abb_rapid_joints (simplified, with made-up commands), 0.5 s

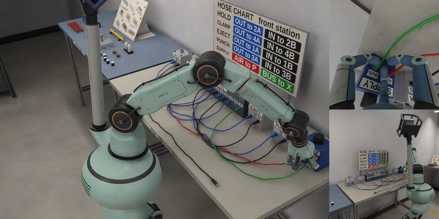R joints 44 46 76 31 41 -158, 515 -421 48, 37 1 -93, -5 100 -1, 18, tips 0 -18 132, 14 8 131, -14 8 132. Torso joints 291. Base. Camera -380 -1052 1004, 37 74 -56, 87 -48 -7
MoveAbsJ [44.0,46.3,76.4,30.9,40.8,-157.8], v10, fine, tool0;
g_MoveTo 18.0;
Set_thumb [0.0,-18.3,131.9];
Set_index [14.5,8.4,131.5];
Set_middle [-13.9,7.9,131.8];
Set_torso [291.2];
Set_base [0.0,0.0,0.0];

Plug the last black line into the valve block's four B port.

MoveAbsJ [44.8,35.3,91.3,27.5,35.1,-145.1], v150, fine, tool0;
g_MoveTo 23.9;
Set_thumb [0.0,-20.2,132.6];
Set_index [17.4,10.0,133.1];
Set_middle [-17.4,10.6,132.5];
Set_base [0.2,0.0,0.0];
